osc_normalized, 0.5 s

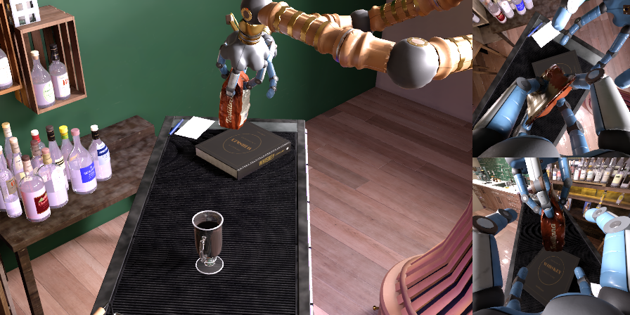R 827 21 259, 22 93 -30, 64 -37 -67, 175, tips 0 -97 179, 97 0 179, 0 97 179, -97 0 179. L 854 140 288, 20 -39 -90, -31 -90 32, 55, tips 0 39 177, 16 2 177, 1 -36 179, -18 -1 177. Camera 790 1696 1023, 4 -84 -54, -100 -4 -1

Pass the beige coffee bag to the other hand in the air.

[0.045, 0.144, -0.037, -0.013, -0.036, 0.000, -0.61, 0.000, 0.067, 0.001, -0.069, 0.000, -0.001, 0.000, -0.065, 0.002, 0.069, 0.000, -0.001, -0.001, -0.003, 0.001, 0.000, 0.000, 0.000, 0.59, 0.000, 0.000, 0.000, 0.000, 0.000, 0.000, 0.000, 0.000, 0.000, 0.007, -0.001, 0.000]
